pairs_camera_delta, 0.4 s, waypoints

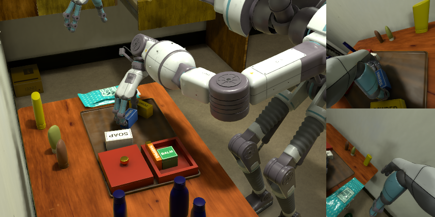R -293 -335 1720, 0 83 56, -80 34 -50, 119, tips 21 -14 152, 30 130 154, 6 130 155. L -131 18 1627, 0 83 56, 42 -51 75, 82, tips 21 -7 153, 30 -109 155, 6 -110 154. Base. Camera 972, 0 -83 -56

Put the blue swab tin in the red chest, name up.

L: position x=+0 y=-1 z=+0 rotation rx=+0.1 ry=+0.0 rz=+0.0 grip=-14 thumb thumb_x=+0 thumb_y=-7 thumb_z=+0 index index_x=+0 index_y=+7 index_z=+0 middle middle_x=+0 middle_y=+7 middle_z=+0 | base forward=+0 left=+0 turn_left=+0.0
